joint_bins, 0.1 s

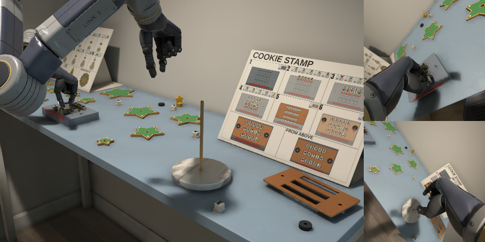R joints 103 53 -52 104 80 -98 -40, 331 -469 278, 4 -5 -100, 91 41 2, 21, tips 15 22 124, 15 72 125, 6 44 74, -10 40 66, -21 39 60. L joints 60 14 -112 111 -17 -90 50, 360 56 72, -7 10 -99, -100 -1 7, 4, tips 16 -33 124, 16 -59 125, 7 -46 62, -10 -43 56, -22 -42 51. Torso joints 699. Base. Camera -246 -1144 473, 65 67 -34, 72 -70 0

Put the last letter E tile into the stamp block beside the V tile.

127 134 132 111 126 131 124 56 128 128 128 128 128 128 128 128 128 128 128 128 128 128 128 128 128 129 129 128 127 127 0 128 128 128 128 128 128 128 128 128 128 128 128 128 128 128 127 128 128 128
